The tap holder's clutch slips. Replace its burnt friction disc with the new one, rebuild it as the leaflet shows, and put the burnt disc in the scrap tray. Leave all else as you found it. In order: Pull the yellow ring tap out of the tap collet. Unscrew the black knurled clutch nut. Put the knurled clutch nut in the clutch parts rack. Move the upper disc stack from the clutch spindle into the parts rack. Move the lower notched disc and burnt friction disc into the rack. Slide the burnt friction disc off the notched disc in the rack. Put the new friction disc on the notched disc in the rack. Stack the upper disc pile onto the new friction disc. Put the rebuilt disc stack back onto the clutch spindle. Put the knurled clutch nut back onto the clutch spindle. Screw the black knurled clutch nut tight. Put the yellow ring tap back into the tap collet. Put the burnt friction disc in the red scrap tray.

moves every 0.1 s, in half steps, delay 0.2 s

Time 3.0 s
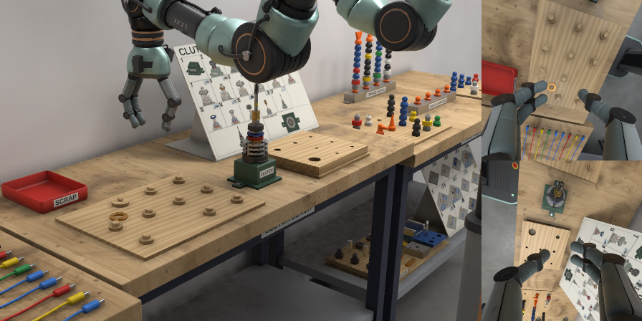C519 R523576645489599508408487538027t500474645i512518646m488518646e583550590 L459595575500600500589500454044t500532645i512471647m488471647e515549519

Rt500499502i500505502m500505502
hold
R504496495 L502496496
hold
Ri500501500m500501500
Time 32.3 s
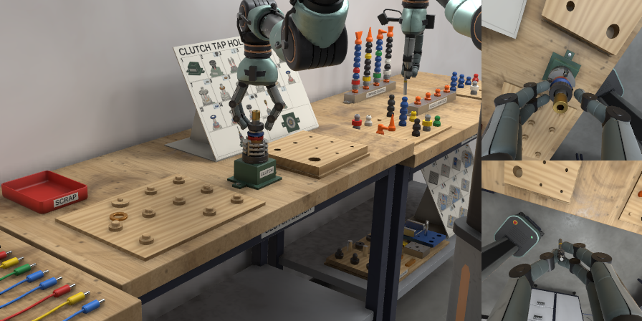C519 R601585652500600501536499593000t500492645i512507647m488500645e627549579 L512609622500600500587500450037t500528646i512474647m488473647e534551546

L499498497500610500500
L499498497500612500500
L499498497500610500500
L499498497500614500500
L499498497500612500500
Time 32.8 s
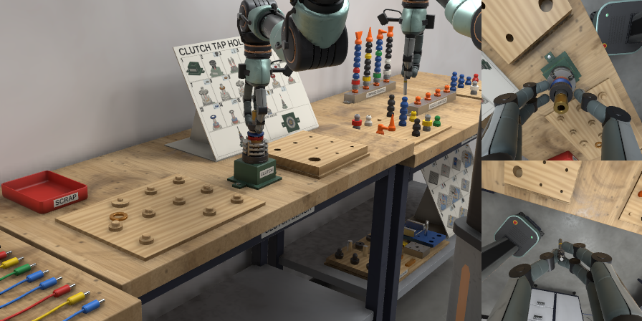C519 R601585652500600501536499593000t500492645i512507647m488500645e627549579 L511609622499600500498500400037t500528646i512473647m488473647e534551546

L501498498500612500500
L501498498500610500500
L501498498500614500500
L501498498500612500500
L501498498500614500500
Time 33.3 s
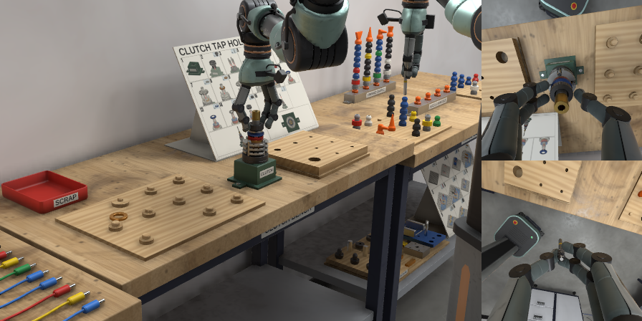C519 R601585652500600501536499593000t500492645i512507647m488500645e627549579 L511609623499600500412500453037t500528646i512473647m488473647e534551546

L500498500500612500500
L500498500500612500500
L501498498500604500500
L501496498500566500500
hold
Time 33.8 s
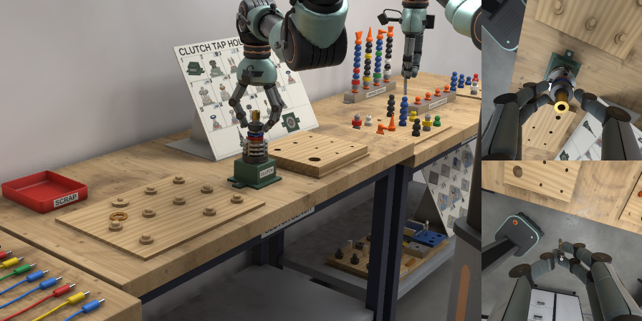C519 R601585652500600501536499593000t500492645i512507647m488500645e627549579 L511609623500600500416500554037t500528646i512473647m488473647e534550546

hold
hold
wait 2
L501500498
hold
hold
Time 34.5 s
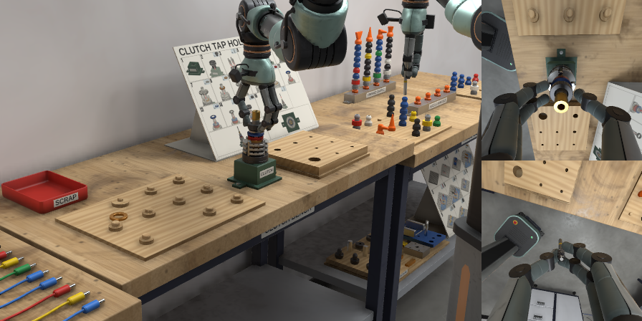C519 R601585652500600501536499593000t500492645i512507647m488500645e627549579 L511609623500600500428500569037t500528646i512473647m488473647e534550546

hold
Lt500494500i500505500m500505500
L502498496500498500500
L502498496500496500500i500506500m500505500
L502498496500490500500t500500499i500506500m500505500
L500498496500454500500t500500499i500505500m500505500
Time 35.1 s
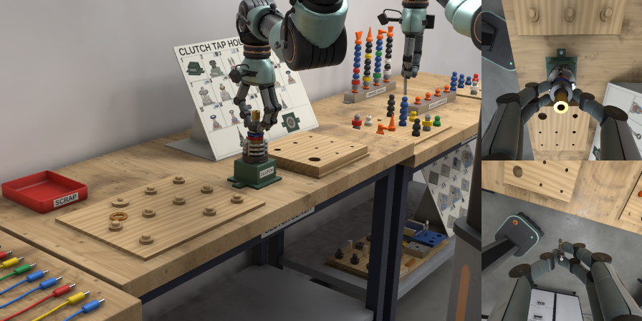C519 R601585652500600501536499593000t500492645i512507647m488500645e627549579 L511609623500600500426500568029t500524646i512477647m488477647e534550546

L500498496500414500500t500487496i500508498m500508498
L499498497500396500500t500475490i500514494m500515494
L501498498500390500500t500467485i500520491m500521491
L501498498500388500500t500471486
L501496498500388500500t500473488
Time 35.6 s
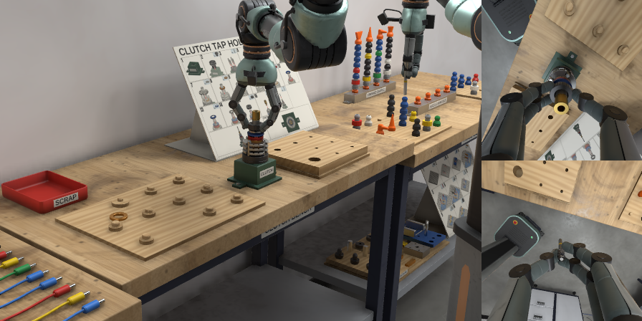C519 R601585652500600501536499593000t500492645i512507647m488500645e627549579 L511609622500600500400500499024t500521645i512481646m488480646e534551546

L501496498500388500500t500474488
L501496498499390502500t500475489i500519492m500520492
L501496498499386502500i500519493
L501496498502388501500
L501496498502388501500
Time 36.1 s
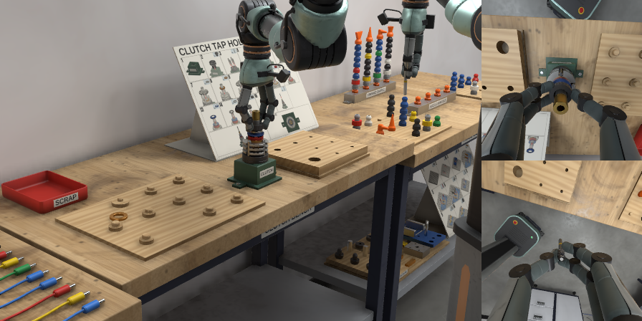C519 R601585652500600501536499593000t500492645i512507647m488500645e627549579 L511609622500600499453499412024t500521645i512481646m488480646e534550546

L501496498500386500500
L501496498500386500500
L501496498500388500500
L501496498500388500500t500476490i500518493m500519493
L501496498498390499500
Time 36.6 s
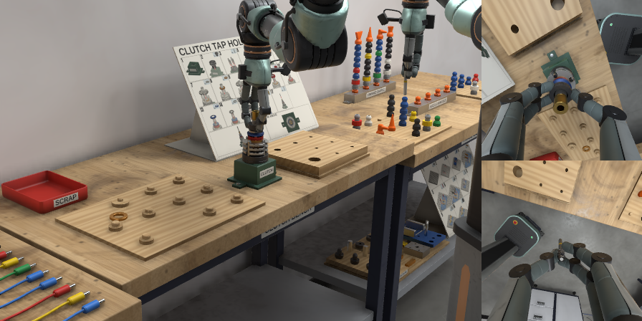C519 R601585652500600501536499593000t500492645i512507647m488500645e627549579 L511609622500600500555500417024t500521645i512481646m488480646e534551546

L501496498498386499500
L501496498500388500500
L502496496499388502500
L502496496500386500500
L501496498500386500500
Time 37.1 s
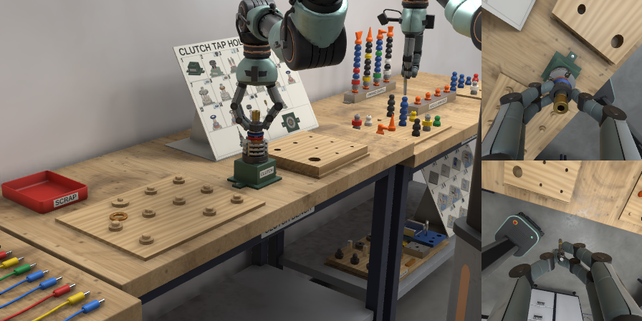C519 R601585652500600501536499593000t500492645i512507647m488500645e627549579 L511609623500600499600500506024t500521645i512481646m488480646e534550546

L501496498500386500500
L501496498500388500500
L501496498500388500500
L502496496500390500500
L502496496500396500500
